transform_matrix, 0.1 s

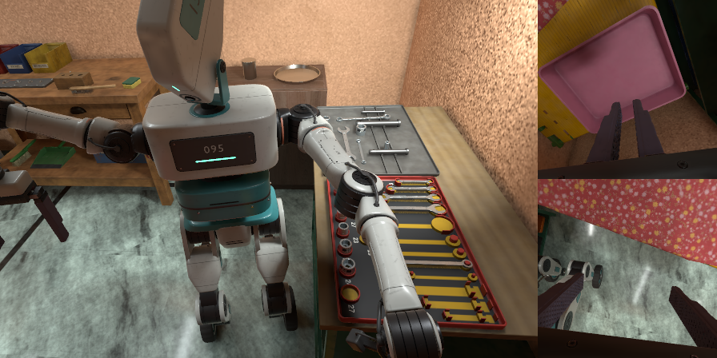R 301 -412 258, 0 0 -100, 0 -100 0, 128. L 689 324 94, 13 22 -97, -86 50 0, 18. Base. Camera 847 81 787, -78 5 -63, 11 99 -5
right matrix: 1.000 0.000 -0.003 0.301 0.000 -1.000 -0.001 -0.412 -0.003 0.001 -1.000 0.258; gripper: 0.128
left matrix: -0.488 -0.864 0.126 0.689 -0.835 0.504 0.223 0.324 -0.256 0.003 -0.967 0.094; gripper: 0.018
base: 0.000 0.000 0.000

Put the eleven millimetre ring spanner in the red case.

right matrix: 1.000 0.000 0.001 0.299 0.000 -1.000 -0.001 -0.411 0.001 0.001 -1.000 0.258
left matrix: -0.487 -0.864 0.130 0.688 -0.834 0.504 0.223 0.324 -0.258 0.000 -0.966 0.096
base: -0.002 0.000 0.018
